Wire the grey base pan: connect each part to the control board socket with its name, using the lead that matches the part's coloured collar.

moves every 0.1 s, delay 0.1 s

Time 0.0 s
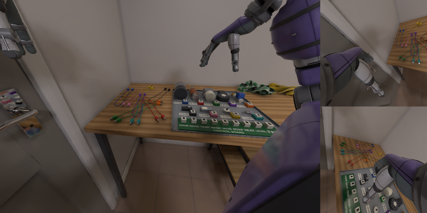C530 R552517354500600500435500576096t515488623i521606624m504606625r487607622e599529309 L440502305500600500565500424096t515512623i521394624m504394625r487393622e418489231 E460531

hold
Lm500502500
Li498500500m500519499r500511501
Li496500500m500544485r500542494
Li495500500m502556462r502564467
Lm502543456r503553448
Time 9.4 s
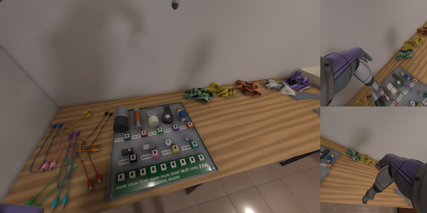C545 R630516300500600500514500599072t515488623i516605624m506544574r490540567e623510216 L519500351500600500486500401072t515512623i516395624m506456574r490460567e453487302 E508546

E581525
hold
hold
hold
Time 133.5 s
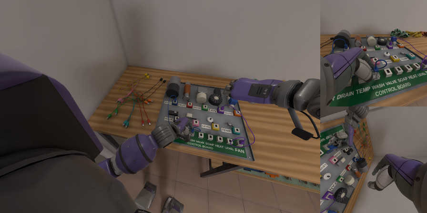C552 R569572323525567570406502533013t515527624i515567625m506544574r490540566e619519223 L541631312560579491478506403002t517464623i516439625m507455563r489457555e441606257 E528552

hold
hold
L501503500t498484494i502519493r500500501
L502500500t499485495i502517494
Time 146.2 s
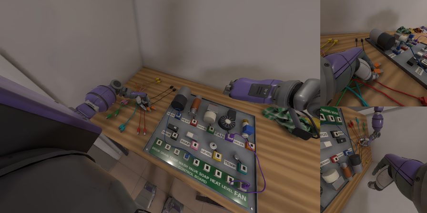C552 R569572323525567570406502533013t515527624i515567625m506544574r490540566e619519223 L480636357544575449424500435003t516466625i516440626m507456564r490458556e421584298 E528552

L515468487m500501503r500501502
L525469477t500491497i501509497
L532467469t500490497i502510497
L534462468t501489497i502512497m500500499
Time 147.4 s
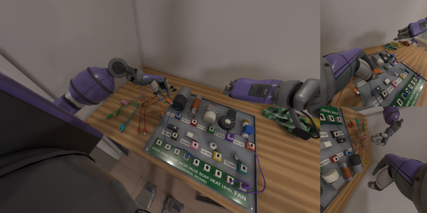C552 R569572323525567570406502533013t515527624i515567625m506544574r490540566e619519223 L509584330549571449426504433004t515466625i516441626m507455563r490457556e409575297 E528552

L501440497497498494500
L497439501497498493500
L493441505497499493500
L490440508497499493500t501489497i502511497
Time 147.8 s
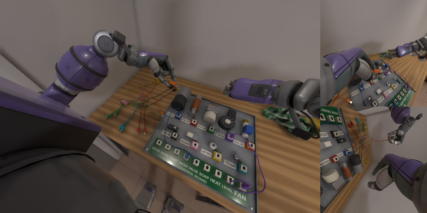C552 R569572323525567570406502533013t515527624i515567625m506544574r490540566e619519223 L510559329556564448428507431004t515466625i516441626m507455563r490457556e410569304 E528552

L488441510497499494500t501492498i501507498
L487441511498498494500m500500502r500501501
L486440512498498494500r500501502
L486442512498499495500m500501503
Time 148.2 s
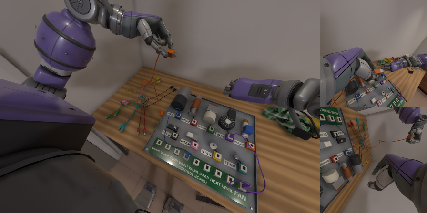C552 R569572323525567570406502533013t515527624i515567625m506544574r490540566e619519223 L505534332563557447431511429004t515466625i515440626m507455563r490457556e411560311 E528552

L486441512498499496500r500500502
L486441512498499496500
L487439511498499496500
L490441508
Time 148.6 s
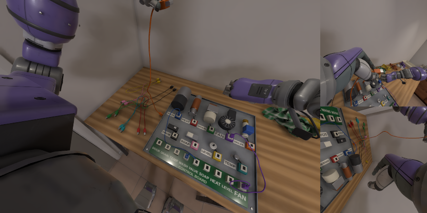C552 R569572323525567570406502533013t515527624i515567625m506544574r490540566e619519223 L500509337567552447433513427004t515466625i515440626m507456566r490458559e414548318 E528552

L493448505500500499500
L496456503
L498466502
L499477501
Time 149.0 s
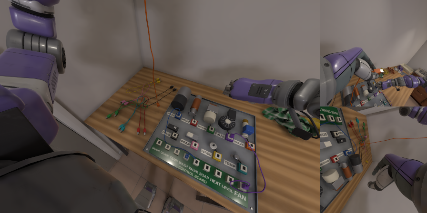C552 R569572323525567570406502533013t515527624i515567625m506544574r490540566e619519223 L496487340568550446433513427004t515466625i515440626m507456566r490458559e422534325 E528552

L500489500
L500497500
hold
hold
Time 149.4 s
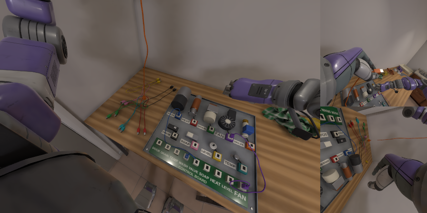C552 R569572323525567570406502533013t515527624i515567625m506544574r490540566e619519223 L496481340568550446433514427004t515466625i515440626m507456566r490458559e425530327 E528552

hold
hold
hold
hold
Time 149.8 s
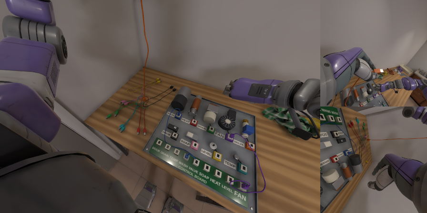C552 R569572323525567570406502533013t515527624i515567625m506544574r490540566e619519223 L496481340568549446433514427004t515466625i515440626m507456566r490458559e425530327 E528552

hold
hold
hold
hold
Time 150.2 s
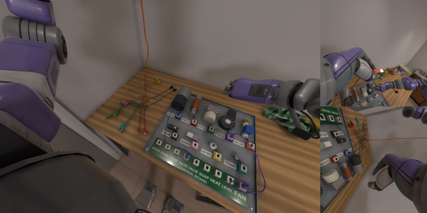C552 R569572323525567570406502533013t515527624i515567625m506544574r490540566e619519223 L496481340568549446433514427004t515466625i515440626m507456566r490458559e425530327 E528552

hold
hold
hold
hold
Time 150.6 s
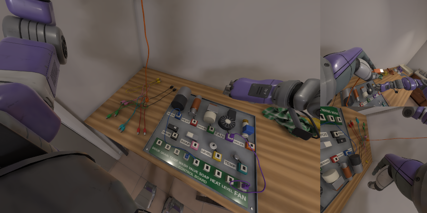C552 R569572323525567570406502533013t515527624i515567625m506544574r490540566e619519223 L496481340568549446433514427004t515466625i515440626m507456566r490458559e425530327 E528552

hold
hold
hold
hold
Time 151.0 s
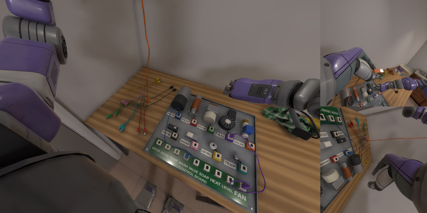C552 R569572323525567570406502533013t515527624i515567625m506544574r490540566e619519223 L496481340568549446433514427004t515466625i515440626m507456566r490458559e425530327 E528552

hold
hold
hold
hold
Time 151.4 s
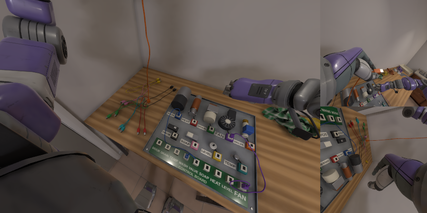C552 R569572323525567570406502533013t515527624i515567625m506544574r490540566e619519223 L496481340568549446433514427004t515466625i515440626m507456566r490458559e425530327 E528552

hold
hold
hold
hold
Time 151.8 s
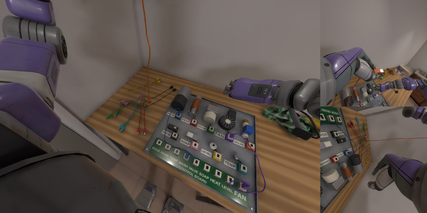C552 R569572323525567570406502533013t515527624i515567625m506544574r490540566e619519223 L496481340568549446433514427004t515466625i515440626m507456566r490458559e425530327 E528552

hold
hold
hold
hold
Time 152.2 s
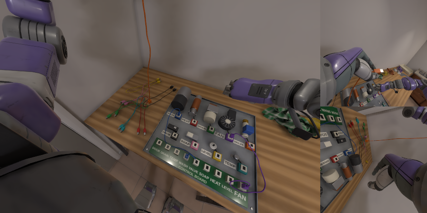C552 R569572323525567570406502533013t515527624i515567625m506544574r490540566e619519223 L496481340568549446433514427004t515466625i515440626m507456566r490458559e425530327 E528552

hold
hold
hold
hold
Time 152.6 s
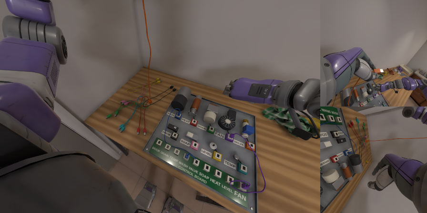C552 R569572323525567570406502533013t515527624i515567625m506544574r490540566e619519223 L496481340568549446433514427004t515466625i515440626m507456566r490458559e425530327 E528552

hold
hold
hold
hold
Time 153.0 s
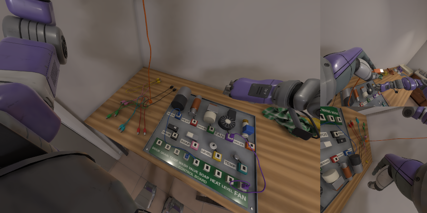C552 R569572323525567570406502533013t515527624i515567625m506544574r490540566e619519223 L496481340568549446433514427004t515466625i515440626m507456566r490458559e425530327 E528552

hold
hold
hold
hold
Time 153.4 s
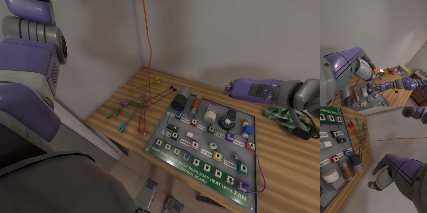C552 R569572323525567570406502533013t515527624i515567625m506544574r490540566e619519223 L496481340568549446433514427004t515466625i515440626m507456566r490458559e425530327 E528552

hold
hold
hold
B497496499
B494491497
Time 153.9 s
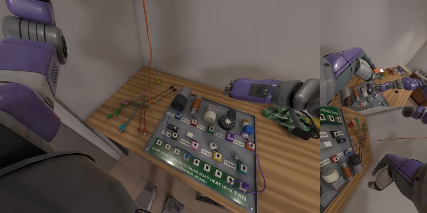C552 R569572323525567570406502533013t515527624i515567625m506544574r490540566e619519223 L496481340568549446433514427004t515466625i515440626m507456566r490458559e425530327 E528552

B491485494
B488479492
B485474491
B482470490
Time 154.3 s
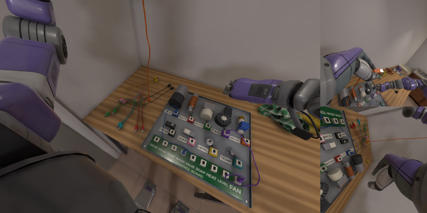C552 R569572323525567570406502533013t515527624i515567625m506544574r490540566e619519223 L496481340568549446433514427004t515466625i515440626m507456566r490458559e425530327 E528552

B480467489
B478464488
B478463487
B478463487
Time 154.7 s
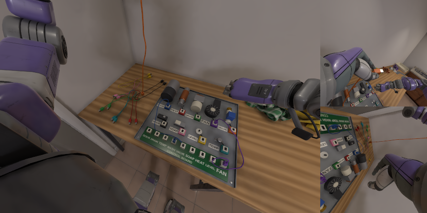C552 R569572323525567570406502533013t515527624i515567625m506544574r490540566e619519223 L496481340568549446433514427004t515466625i515440626m507456566r490458559e425530327 E528552

B478464487
B479466488
B480467489
B483472491
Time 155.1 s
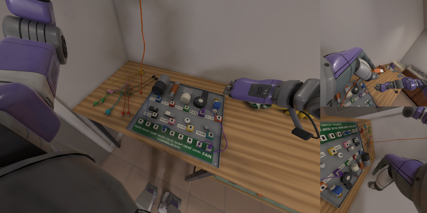C552 R569572323525567570406502533013t515527624i515567625m506544574r490540566e619519223 L496481340568549446433514427004t515466625i515440626m507456566r490458559e425530327 E528552

B486476492
B489481493
B492486495
B495492497
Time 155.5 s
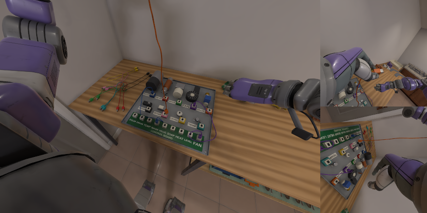C552 R569572323525567570406501533013t515527624i515567625m506544574r490540566e619519223 L496481340568550447433514427004t515466625i515440626m507456566r490458559e425530327 E528552

hold
B500497499
B500493498
B500487496
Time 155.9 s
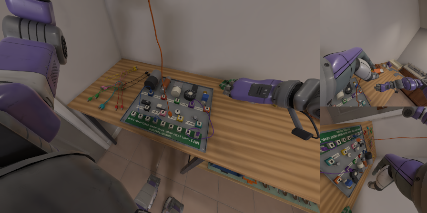C552 R569572323525567570406502533013t515527624i515567625m506544574r490540566e619519223 L496481340569549446433514427004t515466625i515440626m507456566r490458559e425530327 E528552

B499482495
B499478494
B498475493
B498471492
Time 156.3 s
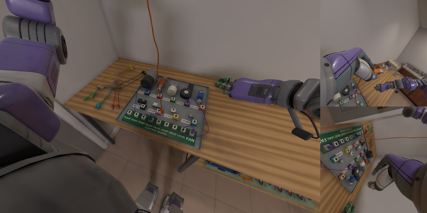C552 R569572323525567570406502533013t515527624i515567625m506544574r490540566e619519223 L496481340568549446433514427004t515466625i515440626m507456566r490458559e425530327 E528552

B498468491
B498465490
B497463489
B497462489
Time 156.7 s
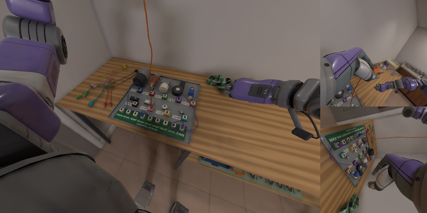C552 R569572323525567570406502533013t515527624i515567625m506544574r490540566e619519223 L496481340568549446433514427004t515466625i515440626m507456566r490458559e425530327 E528552

B497461489
B498461489
B498462489
B498462489
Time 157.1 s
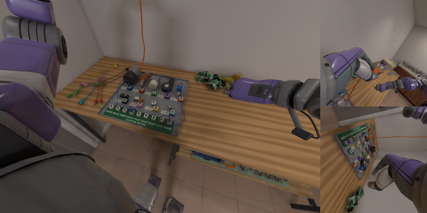C552 R569572323525567570406502533013t515527624i515567625m506544574r490540566e619519223 L496481340568549446433514427004t515466625i515440626m507456566r490458559e425530327 E528552

B497462489
Lt502492498m500500501 B497464489
B498467490
B498471491
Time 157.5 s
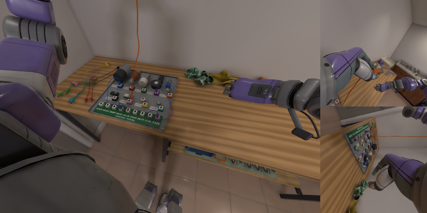C552 R569572323525567570406501533013t515527624i515567625m506544574r490540566e619519223 L496481340568549446433514427004t516466625i515440626m507456566r490458559e425530327 E528552

B498473492
B499476493
B499480495
B499485496
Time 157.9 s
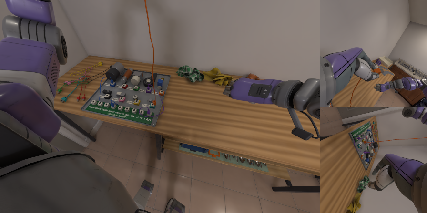C552 R569572323525567570406502533013t515527624i515567625m506544574r490540566e619519223 L496481340568549446433514427004t516466625i515440626m507456567r490458559e425530327 E528552

B499490497
B500495498
hold
hold
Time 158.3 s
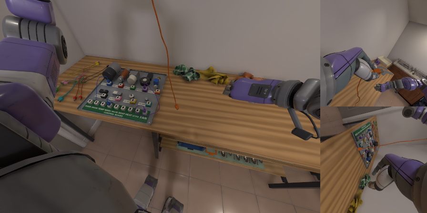C552 R569572323525567570405501533013t515527624i515567625m506544574r490540566e619519223 L496481340568550446433514427004t516466625i515440626m507456567r490458559e425530327 E528552

hold
Lt500492498
hold
hold
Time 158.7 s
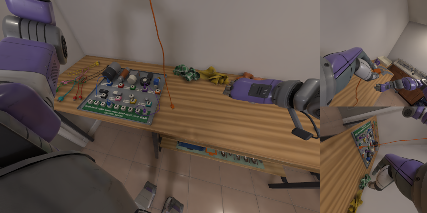C552 R569572323525567570406502533013t515527624i515567625m506544574r490540566e619519223 L496481340568549446433514427004t516466625i515440626m507456567r490458559e425530327 E528552

hold
hold
hold
hold
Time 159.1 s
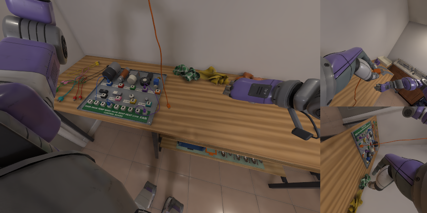C552 R569572323525567570406502533013t515527624i515567625m506544574r490540566e619519223 L496481340568549446433514427004t516466625i515440626m507456567r490458559e425530327 E528552

hold
hold
hold
hold
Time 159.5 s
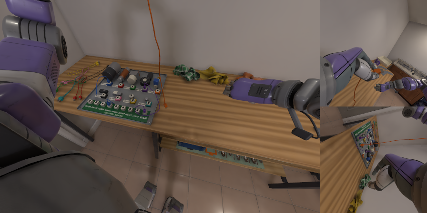C552 R569572323525567570406502533013t515527624i515567625m506544574r490540566e619519223 L496481340568549446433514427004t516466625i515440626m507456567r490458559e425530327 E528552

hold
L500494500
L501488500
R502500500 L504482502
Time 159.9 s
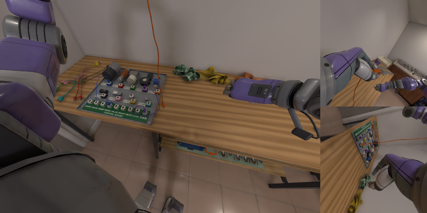C552 R569572323525567570406502533013t515527624i515567625m506544574r490540566e619519223 L496480340568549446433514427004t516466625i515440626m507456567r490458559e425529327 E528552

R504500500500501500500 L508476504
R507500501 L514472508
R509500501500501500500 L520470512
R513500501501501500500 L529471517t499492498i501509498
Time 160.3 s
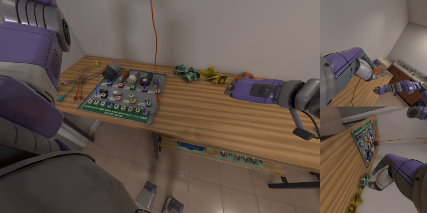C552 R571572323526567570406502534013t515527624i515567625m506544574r490540566e619519222 L499471342568549446433514427004t516466625i515440626m507456567r490458559e432521329 E528552

R517500501501502500500 L538473522t500491497i502510497m500500499
R521501502501502500500 L547480528t500489497i502511497m500499498r500500499
R524500502500502500500 L553486532t501488497i502512496r500500498
R524501502500502500500e500494494 L553496532t501487496i502513495m500499498r500499498
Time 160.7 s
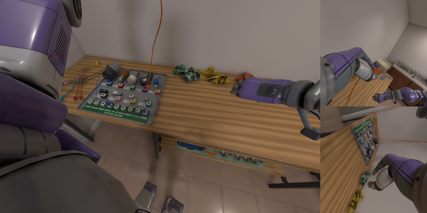C552 R577572324527566570407501536013t515527624i515567625m506544574r490540566e620519220 L514460351568550446432514428004t515467625i516440626m507456566r490458559e448507330 E528552

R522500502501502500500 L549506529t501486496i502514495m500500498r500499498
R517500502501502500500 L539517524
R513499501500502500500 L530522519
R508500501 L520526514t501488496i502512496m500500499
